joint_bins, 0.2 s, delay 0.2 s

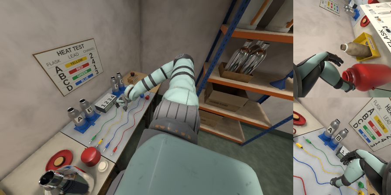R joints -3 98 -29 123 46 -41 82, 354 -428 223, 0 0 -100, 99 -12 0, 54, tips 13 6 104, 17 73 105, 3 73 105. L joints 48 84 -38 74 125 -64 -49, 550 502 402, 35 26 -90, -60 80 0, 64, tips 13 -1 104, 18 -78 105, 3 -78 105. Torso joints 353. Base. Head -68 42. Camera 41 -77 750, 26 -68 -68, -92 -38 3

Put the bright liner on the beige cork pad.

128 128 128 129 127 127 129 171 128 128 128 128 128 128 128 128 128 127 128 128 128 129 128 127 202 128 128 128 128 128 128 128 128 128 128 135 121 109 128 128
